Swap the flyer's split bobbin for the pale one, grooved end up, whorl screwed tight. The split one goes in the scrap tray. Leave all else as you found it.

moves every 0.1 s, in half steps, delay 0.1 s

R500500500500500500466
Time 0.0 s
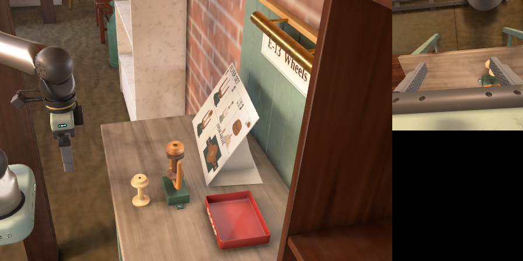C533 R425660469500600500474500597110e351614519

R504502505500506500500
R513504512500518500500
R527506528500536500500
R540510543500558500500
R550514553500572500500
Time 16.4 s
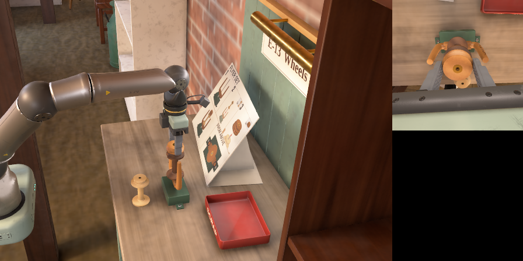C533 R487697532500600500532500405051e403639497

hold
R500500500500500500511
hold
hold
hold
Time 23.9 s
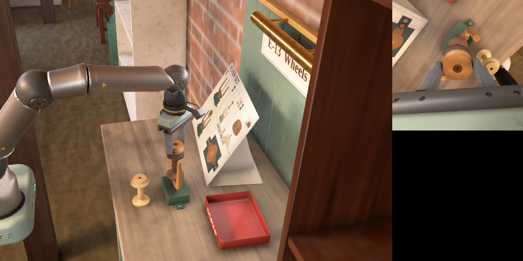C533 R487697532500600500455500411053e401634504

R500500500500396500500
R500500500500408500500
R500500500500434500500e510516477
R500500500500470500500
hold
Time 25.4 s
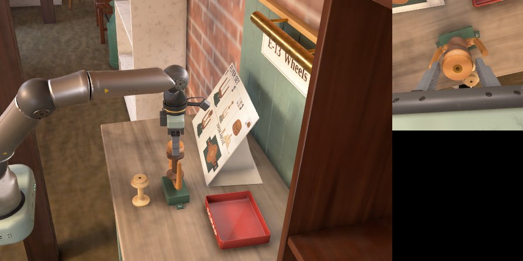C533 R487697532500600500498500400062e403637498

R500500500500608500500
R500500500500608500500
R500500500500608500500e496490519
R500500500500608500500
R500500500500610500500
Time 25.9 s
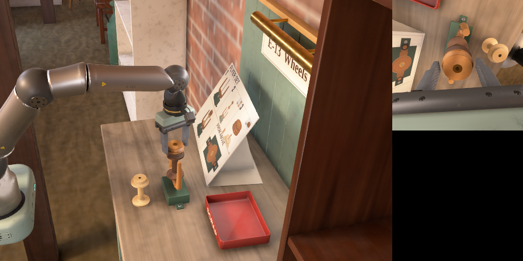C533 R487697532500600500413500451062e400634505

R499498502500608500500
R500500500500608500500
R500500500500608500500
R500500500500608500500
R500500500500608500500
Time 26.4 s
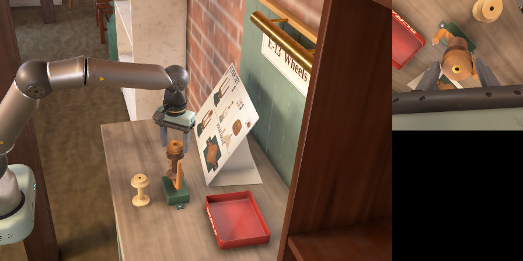C533 R486697532500600500414500551062e399631511

R500500500500608500500
R500500500500608500500e499498514
R500500500500608500500
R500500500500610500500
R502498501500610500500
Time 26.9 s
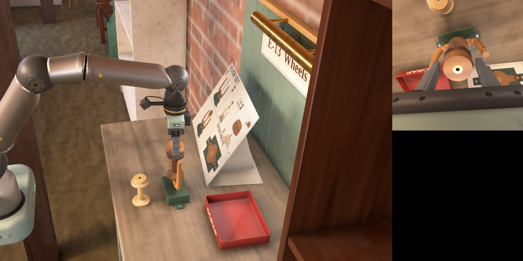C533 R487697532500600500501500600062e398630517

R500498500500608500500
R500500500500608500500
R500502500500608500500
R500502500500608500500
R500500500500608500500
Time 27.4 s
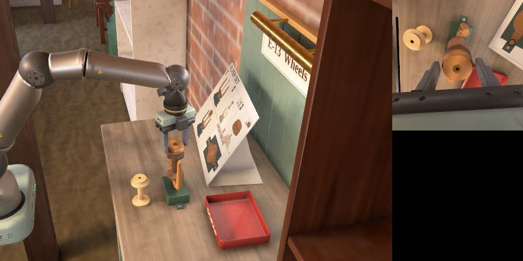C533 R487697532500600500587500549062e397629522

R500500500500608500500e497498510
R500500500500608500500
R500500500500608500500
R500500500500608500500
R500500500500608500500
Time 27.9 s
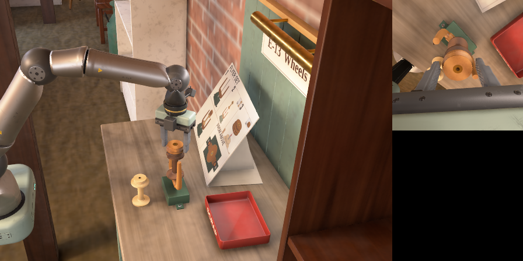C533 R487697532500600500586500449062e397629527

R500500500498606499500
R500500500498598499500
R500500500500582500500
R500500500500548500500
R500500500500516500500
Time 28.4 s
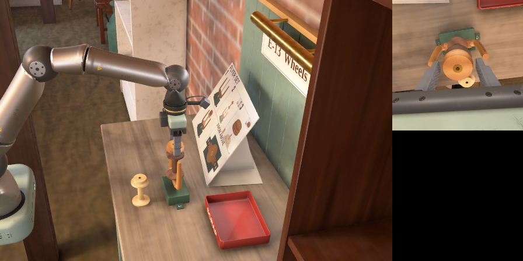C533 R487697532500600500515500401062e397629532

hold
R500500500500498500478
hold
R500500500500500500500
hold
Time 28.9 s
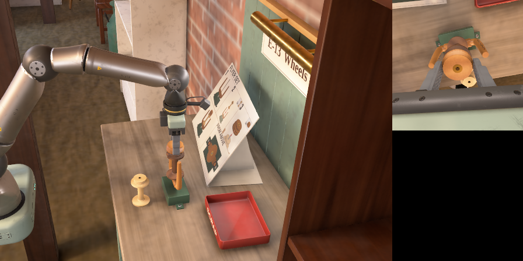C533 R487697532500600500513500401052e397629532

R500500500500494500500
R500500500500464500500
R500500500500432500500
R500500500500408500500
R500500500500396500500
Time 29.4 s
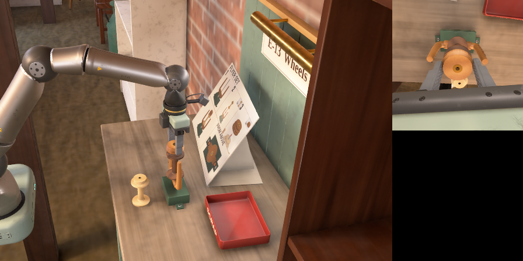C533 R487697532500600500547500412052e397629531

R500500500500392500500
R500500500500392500500
R500500500500392500500
R500500500500392500500
R500500500500392500500
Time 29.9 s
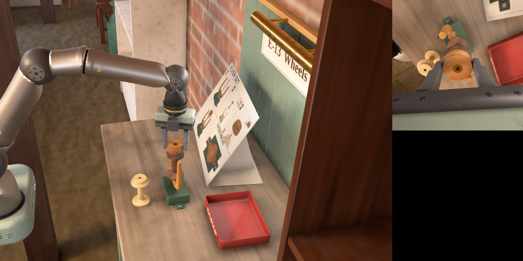C533 R487697532500600500600500495051e397629527

R500498500500390500500e502502477
R500498500500390500500
R500498500500392500500
R500498500500392500500
R500498500500392500500
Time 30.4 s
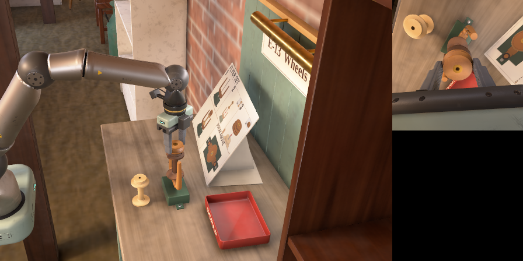C533 R487697532500600500554500584051e397629521

R500498500500392500500
R500498500500392500500
R500498500499392502500
R500498500500390500500e505506476
R500498500500390500500
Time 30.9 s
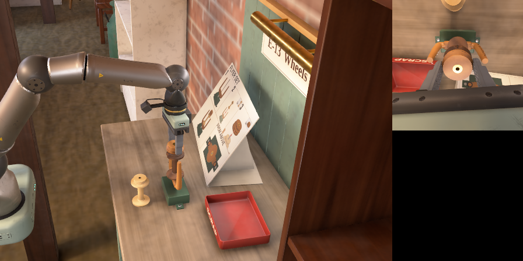C533 R487697532500600500454500589051e398630517

R500498500500392500500
R500496500500392500500
R500496500500392500500
R500496500500392500500
R500496500500390500500e506508472
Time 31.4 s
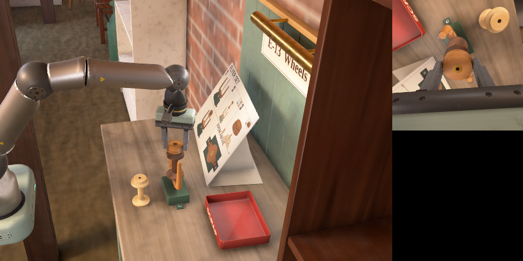C533 R487697532500600500400500505051e399631511

R500496500500390500500
R500496500500392500500
R500496500500392500500
R500496500500392500500
R500496500500392500500
